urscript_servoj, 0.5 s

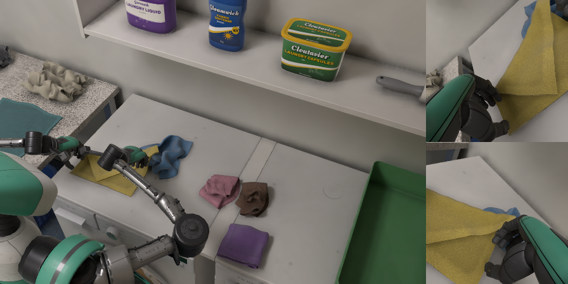R joints 96 42 -74 121 53 -87 67, 517 -55 925, 5 0 -100, 99 14 5, 34, tips 15 22 124, 21 72 125, 4 72 125, -13 72 122, -27 74 110. L joints 96 66 -79 135 55 -78 67, 482 159 895, 4 -1 -100, -100 6 -4, 34, tips 15 -22 124, 21 -71 125, 4 -71 125, -13 -72 122, -27 -74 109. Torso joints 161. Base. Camera -224 -719 2066, 62 30 -72, 44 -90 0
servoj([1.6690, 0.7262, -1.2933, 2.1099, 0.9269, -1.5256, 1.1721]) # right
rq_move(163) # right
set_thumb([0.015, 0.022, 0.124]) # right
set_index([0.021, 0.072, 0.125]) # right
set_middle([0.004, 0.072, 0.125]) # right
set_ring([-0.013, 0.072, 0.122]) # right
set_little([-0.027, 0.074, 0.110]) # right
servoj([1.6684, 1.1468, -1.3748, 2.3481, 0.9524, -1.3642, 1.1713]) # left
rq_move(165) # left
set_thumb([0.015, -0.022, 0.124]) # left
set_index([0.021, -0.071, 0.125]) # left
set_middle([0.004, -0.071, 0.125]) # left
set_ring([-0.013, -0.072, 0.122]) # left
set_little([-0.027, -0.074, 0.109]) # left
set_torso([0.161])
set_base([0.000, 0.000, 0.0000])

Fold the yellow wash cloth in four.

servoj([1.6008, 0.7425, -1.3446, 2.1966, 0.8246, -1.5612, 1.3021]) # right
rq_move(164) # right
servoj([1.6560, 1.1135, -1.3857, 2.3406, 0.9198, -1.3825, 1.2103]) # left
rq_move(164) # left
set_thumb([0.015, -0.022, 0.125]) # left
set_base([0.000, 0.000, -0.0001])
